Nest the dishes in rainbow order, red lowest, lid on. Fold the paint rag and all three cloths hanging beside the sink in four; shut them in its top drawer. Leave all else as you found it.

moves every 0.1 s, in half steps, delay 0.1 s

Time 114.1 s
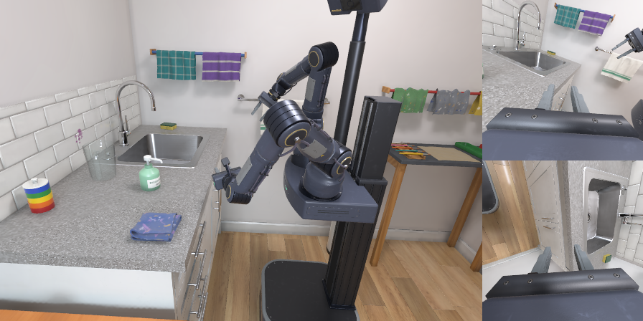C523 R523585601442582503418442504045e581505532 L482612494464504593590473536032e529542410

L463540410548434433500e516546459
L472552403545434436500
L483562398544434440500
L497568399541436445500
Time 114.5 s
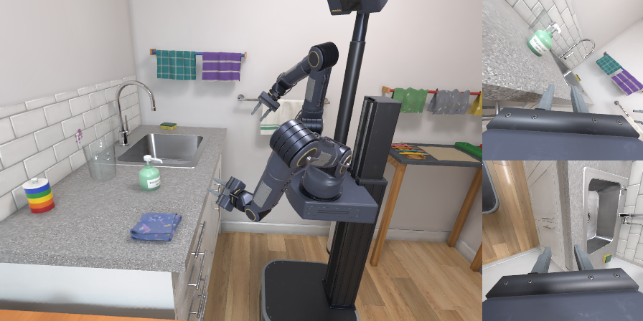C523 R523585601442582503418442504045e581506532 L475622474425503566541423550032e533551401

L510570405539440449500
L523570411536444454500
L533568420530450459500
L538562432525454463500
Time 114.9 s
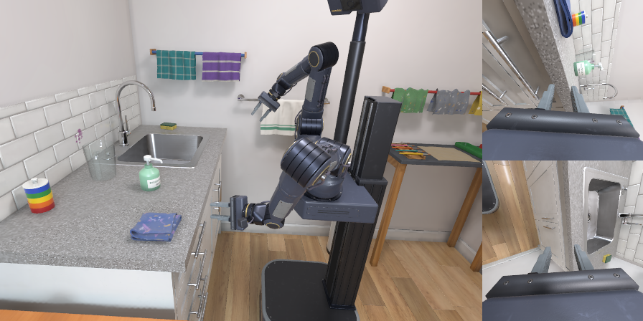C523 R523585601442582503418442504045e581506532 L478638454407520532490405530032e539560394

L541554443521460469500
L540548453518464474500
L535536464514472481500
L528528475510480486500
